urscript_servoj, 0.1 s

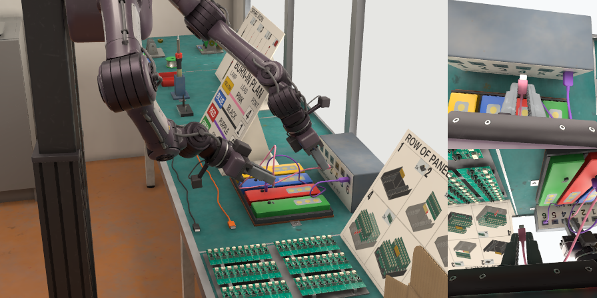R joints 6 64 -82 112 50 -25 -132, 388 -234 160, 84 11 -53, -13 99 0, 11. L joints 43 3 -78 58 -23 -59 104, 559 -44 96, 51 6 -86, 13 -99 0, 15. Torso joints 886. Base. Camera 146 -1762 917, 8 91 -41, 100 -10 -1
servoj([0.1048, 1.1168, -1.4393, 1.9593, 0.8767, -0.4376, -2.3004]) # right
rq_move(229) # right
servoj([0.7465, 0.0525, -1.3631, 1.0075, -0.3987, -1.0274, 1.8091]) # left
rq_move(221) # left
set_torso([0.886])
set_base([0.000, 0.000, 0.0000])

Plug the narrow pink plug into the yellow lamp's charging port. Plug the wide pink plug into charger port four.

servoj([0.1050, 1.1148, -1.4394, 1.9607, 0.8773, -0.4400, -2.3039]) # right
rq_move(255) # right
servoj([0.7455, 0.0546, -1.3642, 1.0077, -0.3969, -1.0261, 1.8090]) # left
rq_move(255) # left
